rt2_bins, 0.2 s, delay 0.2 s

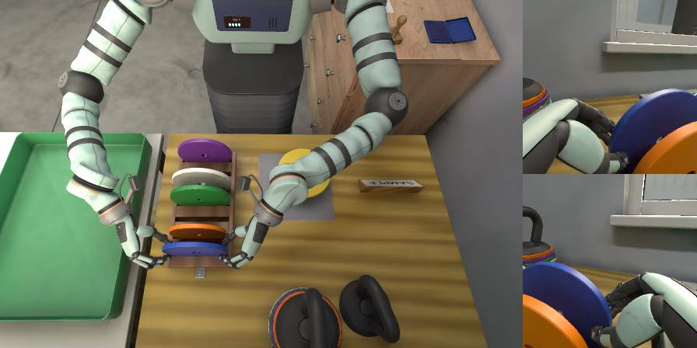R 665 -188 87, 9 70 -70, 100 -6 6, 18, tips 12 24 104, 20 55 105, 5 55 105. L 664 -58 85, 9 -74 -67, -100 -6 -6, 17, tips 12 -25 104, 20 -55 105, 5 -54 105. Base. Camera 773 9 715, -42 2 -91, 1 100 2

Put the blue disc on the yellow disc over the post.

0 128 128 128 128 128 128 201 128 128 128 128 127 128 128 127 128 128 128 128 128 128 128 202 128 128 128 128 129 128 128 129 128 128 128 128
